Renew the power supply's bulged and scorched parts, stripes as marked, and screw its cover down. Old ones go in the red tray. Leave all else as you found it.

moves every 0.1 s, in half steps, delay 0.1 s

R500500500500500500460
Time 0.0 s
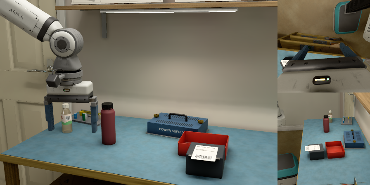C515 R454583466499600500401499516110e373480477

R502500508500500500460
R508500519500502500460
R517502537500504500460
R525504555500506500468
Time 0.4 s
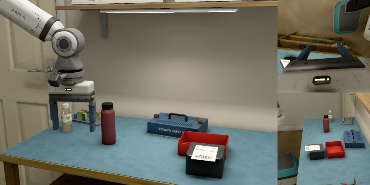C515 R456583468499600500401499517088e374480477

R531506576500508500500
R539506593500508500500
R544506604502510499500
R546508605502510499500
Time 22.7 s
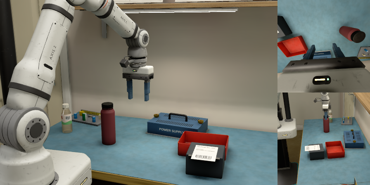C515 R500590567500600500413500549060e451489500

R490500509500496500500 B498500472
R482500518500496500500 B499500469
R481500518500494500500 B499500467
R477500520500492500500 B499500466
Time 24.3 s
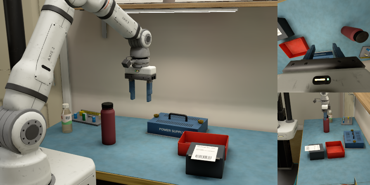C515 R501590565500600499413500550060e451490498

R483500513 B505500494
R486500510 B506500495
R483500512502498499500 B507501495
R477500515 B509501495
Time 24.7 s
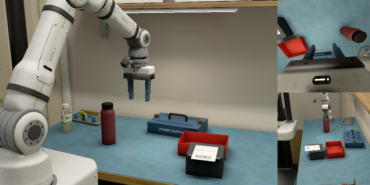C515 R500590566500600499413500549060e452490498

R477500515 B511501495
R477500515 B512501495
R474500516501498502500 B513501494
R472500517 B514501493
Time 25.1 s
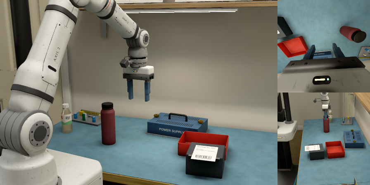C515 R500590567500600500413500549060e454490497

R472500517 B515501493
R470500519500498500500 B515501493
R468500520 B516501492
R468500520 B516501491
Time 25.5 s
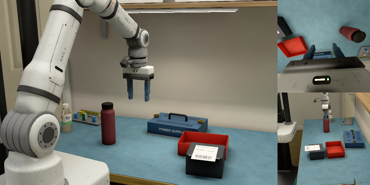C515 R499590567500600500413500549060e457490495

R470500518 B516502491
R468500520500498500500 B516502490
R468500520 B516502489
R472500517 B516502488
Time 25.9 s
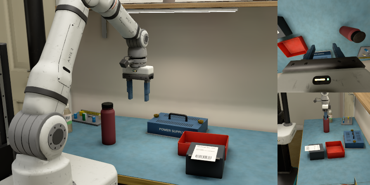C515 R499590567500600500412500548060e461490493

R474498516 B515502487
R474498516 B514502487
R476500516 B513502487
R477500513501498502500 B512502486
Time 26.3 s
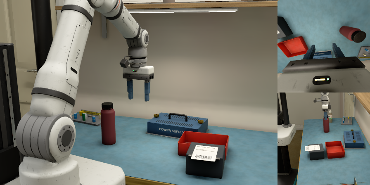C515 R499590567500600500413500549060e465490491

R481500512 B510502486
R484500509 B508502487
R484500509 B507502488
R484500509500498500500 B506502489
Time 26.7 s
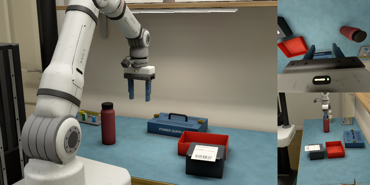C515 R500590566499600500413499549060e467491489

R489500505 B504502490
R495500504
R495500504
R493500504500498500500
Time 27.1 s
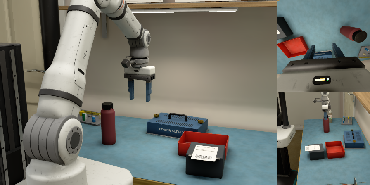C515 R501590566499600500413499549060e468491488

R495500504
R497500503
hold
hold
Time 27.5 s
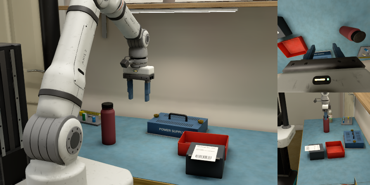C515 R499590567499600500413499549060e468491489

hold
B500500500
R502500499 B500500501
R503500497 B499500502
R503500497 B499500503
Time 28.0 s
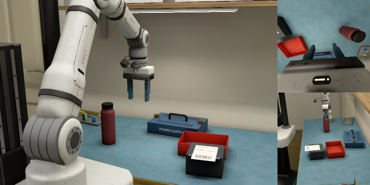C515 R500590567499600500413499549060e468491489

R504498499 B499500505
R505500496 B498500508
R505500496500502500500 B498500511
R503500497 B498500514
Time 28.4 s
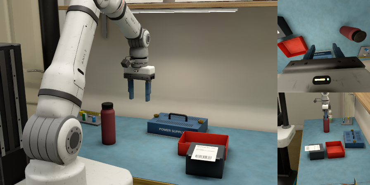C515 R500590566499600500413499549060e468491489

R507500496 B498500515
R513500494 B498499516
R516500491500502500500 B498499517
R519500488500504500500 B497499518
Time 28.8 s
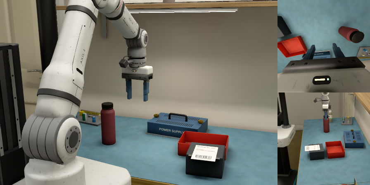C515 R498590568499600500412499547060e467491490

R521500487500504500500 B497499519
R521500487500504500500 B497499521
R525500486500504500500 B497498522
R526498484500504500500 B496498523
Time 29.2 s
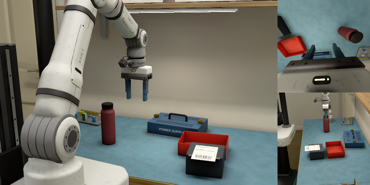C515 R498590568499600500412499547060e466491490

R526498484500506500500 B496498524
R530500482500506500500 B495498526
R532500482499506498500 B495498527
R532500482499506498500 B495497528
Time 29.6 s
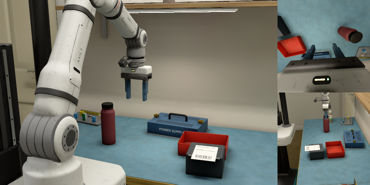C515 R497590568499600500412499547060e465490491

R534500481500506500500 B495497529
R538502480500506500500 B495497529
R539500478500508500500 B495497530
R539500476500508500500 B495496532
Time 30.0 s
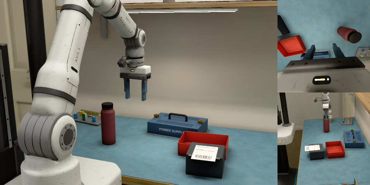C515 R497590569499600500411499546060e463490492

R541500475500508500500 B494496532
R542500475500508500500 B494496532
R545500476500508500500 B494496533
R549500475500508500500 B494495533
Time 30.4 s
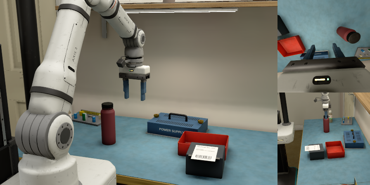C515 R496590569499600500411499546060e462489493

R546500473499508498500 B494495533
R550500472499508498500 B494495533
R550500472500510500500 B493495533
R550500472500510500500 B493495534
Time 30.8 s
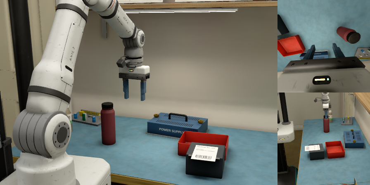C515 R496590570500600500411499545060e460489494

R550500472500510500500 B493495534
R552500472498510501500 B493495535
R552500472498508501500 B493494535
R552500472499510498500 B493494534
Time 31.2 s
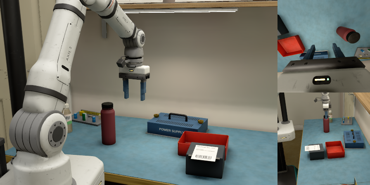C515 R495590570499600500411499546060e458489496

R554500471499510498500 B493494535
R554500471500510500500 B493494535
R554500471500510500500 B492494535
R553500469500510500500 B492494535
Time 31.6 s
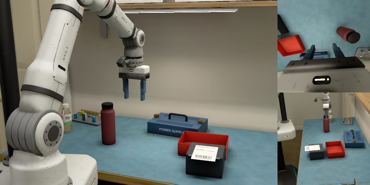C515 R495590570499600500411499545060e457489497

R554500471500510500500 B492494535
R556500472500510500500 B492494534
R554500471499510498500 B492494534
R553500469499510498500 B493495534
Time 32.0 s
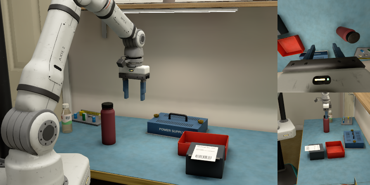C515 R495590570499600500411499545060e455489498

R552500472500510500500 B493495535
R553500474500510500500 B492495535
R550500472500510500500 B492495534
R550500472500510500500 B492495533
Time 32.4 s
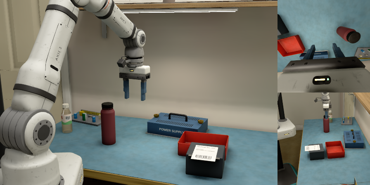C515 R496590570499600500411499545060e453490499

R553502474500510500500 B492495533
R551500474499508498500 B492496531
R552498472499510498500 B493496531
R551500474500510500500 B493496532
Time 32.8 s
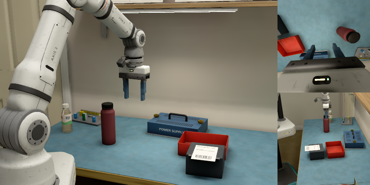C515 R496590570499600500411499545060e451490499

R547500475500508500500 B493496532
R545500476500508500500 B493497529
R547500475500510500500 B493497528
R545500476499508498500 B493497529
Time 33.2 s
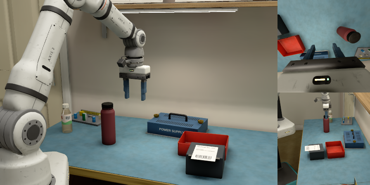C515 R496590570499600500411499546060e450491500

R541498477499508498500 B494497528
R542500479500508500500 B494498526
R542502479500508500500 B494498526
R537500478500508500500 B495498525
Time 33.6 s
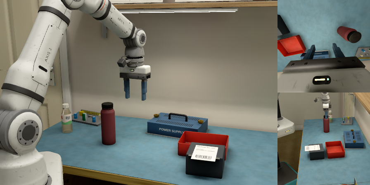C515 R497590569499600500411499546060e449491500

R536500481500506500500 B495499524
R536502481500506500500 B495499523
R532500480500506500500 B495499522
R532498482500506500500 B496499521
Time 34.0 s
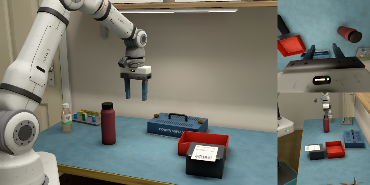C515 R497590569499600500411499546060e448492500

R531500484499506498500 B496500519
R531500484499506498500 B497500518
R524498484500506500500 B497500517
R525500486500506500500 B498500517
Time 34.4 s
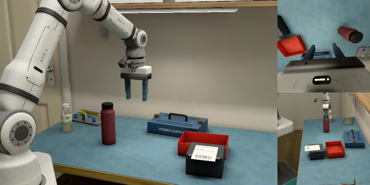C515 R497590568500600500412500547060e447492500

R522500489500504500500 B498501516
R520500490500504500500 B498501515
R517500488 B498501514
R516500491500504500500 B498501512
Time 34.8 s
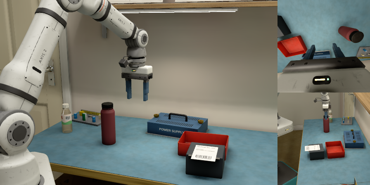C515 R498590568499600500412499548060e447493500

R514500492 B499502511
R512500492500502500500 B499502509
R510500493500502500500 B499502508
R506500494 B499502507
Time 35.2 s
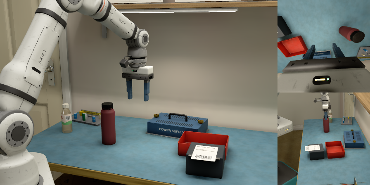C515 R499590567499600500412499548060e447493500

R505500496500502500500
R503500497
R503498497
R503498497
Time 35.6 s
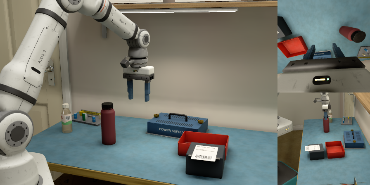C515 R500590567499600500413499549060e447493500

hold
R499500498500502500500
hold
R500500500
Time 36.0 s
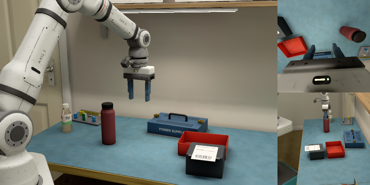C515 R500590566499600500413499549060e447493500

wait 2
B500500500
R501500498 B500500501
B501500503
R503498495500502500500 B501500505
R503500495 B501500509
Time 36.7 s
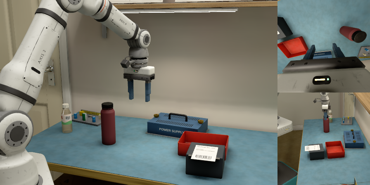C515 R500590566499600500413499549060e448493500

R500498494 B502500512
R500498492 B503501515
R505502490500502500500 B503501517
R509500487500504500500 B503501519
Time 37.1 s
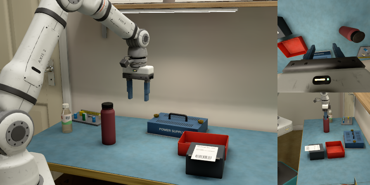C515 R499590567499600500412499548060e447493500

R510498484500504500500 B503501521
R512500484500504500500 B503502522
R513500481500506500500 B503502523
R515500479500506500500 B504502524
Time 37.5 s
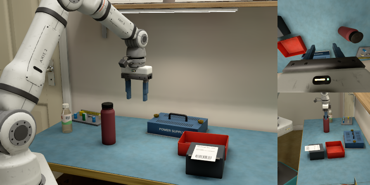C515 R497590568499600500412499547060e447492500

R518500478500506500500 B503503524
R518500478500506500500 B503503523
R520500475500506500500 B503504522
R520500477500506500500 B503504521
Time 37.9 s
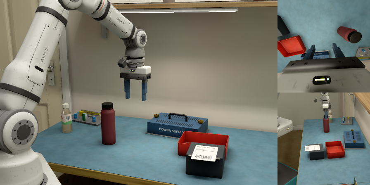C515 R496590569499600501412499547060e447491501

R519500480500506500500 B503505520
R519500480500506500500 B503505518
R519500482500506500500 B503505516
R518500482500506500500 B502506514
